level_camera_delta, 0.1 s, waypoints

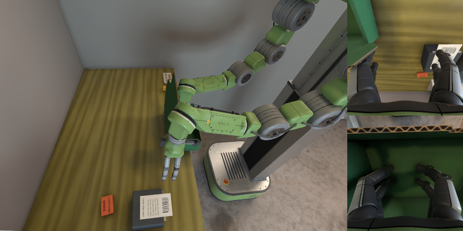R 90 748 588, -1 100 -1, 8 0 -100, 45, tips 18 -30 147, 18 31 146, -18 31 146, -18 -31 146. L 18 616 304, -15 99 -1, 8 0 -100, 126, tips 18 74 146, 18 -73 147, -18 -74 147, -18 74 147. Base. Camera 1546, 5 76 65, 100 -7 0

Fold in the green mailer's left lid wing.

R504519505501499499496t500498501i500496501m500500500r500503501 L554502545500500498500t500500500i500500500m500499500r500500500 B500500500
